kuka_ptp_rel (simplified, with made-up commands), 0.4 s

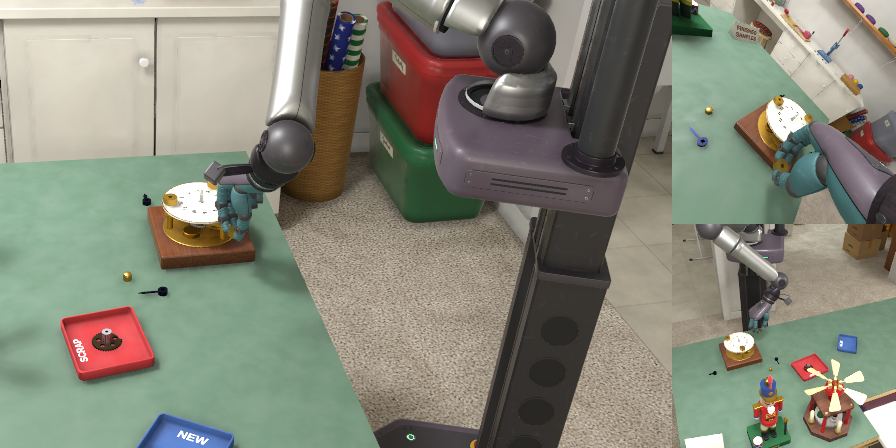R joints 18 76 51 114 68 -81 -25, 454 80 92, 0 0 -100, 60 -80 0, 14, tips 15 33 125, 23 60 125, 6 63 126, -10 41 58, -22 41 52. Torso joints 848. Base. Camera 260 1416 977, 2 -84 -54, -99 -9 11

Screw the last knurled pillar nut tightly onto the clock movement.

PTP_REL {A1 9.84, A2 -7.80, A3 -5.53, A4 8.33, A5 -23.15, A6 21.45, A7 -19.85}
GRIP(0.2)
SET_ring({ring_x 0.1, ring_y 0.7, ring_z -1.5})
SET_little({little_x -0.4, little_y 0.9, little_z -1.0})
